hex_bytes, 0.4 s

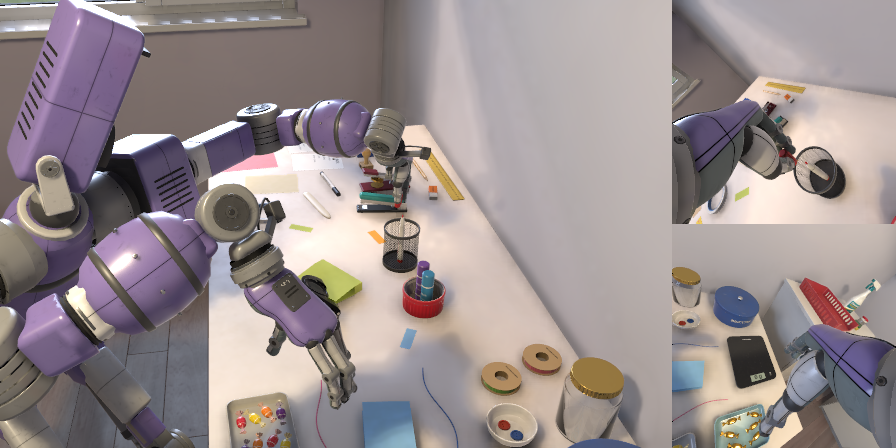R -33 600 611, 0 100 0, 81 0 -58, 96, tips 15 -12 123, 21 106 124, 4 106 125, -13 107 122. L 138 734 1272, 0 100 0, -29 0 -96, 4, tips 15 -34 124, 24 -52 126, 6 -55 125, -10 -42 56. Camera 913, 0 54 84, 100 0 0

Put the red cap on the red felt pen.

80080080080080080000080080080080080080080080080080080080086E81184D7FD7E78B9FFF800800800800800800800800800800800800
